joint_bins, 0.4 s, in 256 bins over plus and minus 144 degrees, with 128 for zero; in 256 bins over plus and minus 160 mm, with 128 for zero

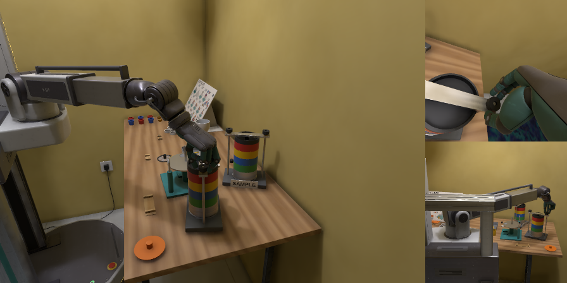R joints 60 94 212 9 -59 -17, 484 -663 1016, -2 1 -100, 70 -71 -2, 30, tips 15 25 122, 24 69 123, 6 70 123, -9 31 78, -18 32 70. Torso joints 672. Base. Camera 204 -1240 1376, 43 80 -40, 88 -48 0

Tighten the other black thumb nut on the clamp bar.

131 128 162 144 116 96 52 128 131 127 128 126 128 128 125 128 128 128 128 128 128 128 128 128 128 128
